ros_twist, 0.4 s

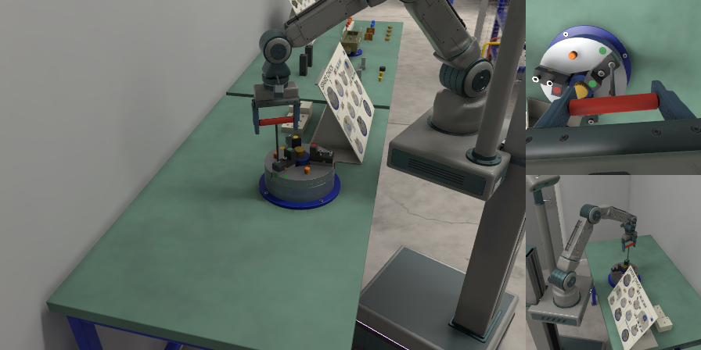R 377 477 1076, 2 -1 -100, 66 75 1, 95. Base. Camera -357 1366 1679, 56 -62 -55, -76 -65 -4

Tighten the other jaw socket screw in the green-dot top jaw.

twist: {linear: {x: -0.004, y: -0.005, z: 0.002}, angular: {x: 0.00, y: 0.01, z: -1.95}}
gripper: {position: 0.085}
cmd_vel: {linear: {x: 0.000, y: 0.000}, angular: {z: 0.000}}
